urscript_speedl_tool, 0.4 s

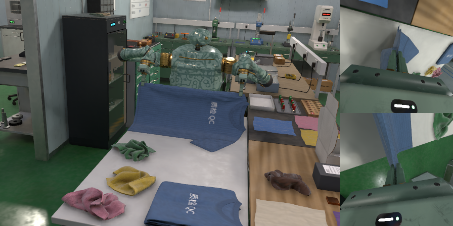R -146 555 2074, -7 93 -36, -18 -37 -91, 4. L 459 558 1948, -8 93 -35, -19 -36 -91, 4. Base. Camera 1599, 2 34 94, 100 -5 0

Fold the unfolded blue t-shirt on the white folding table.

speedl(in_tool([-0.001, 0.039, -0.073, -0.15, 0.00, 0.02]), a=5) # right
rq_move(255) # right
speedl(in_tool([0.000, 0.037, -0.073, -0.16, -0.01, 0.00]), a=5) # left
rq_move(253) # left
set_base([0.000, 0.000, 0.000])
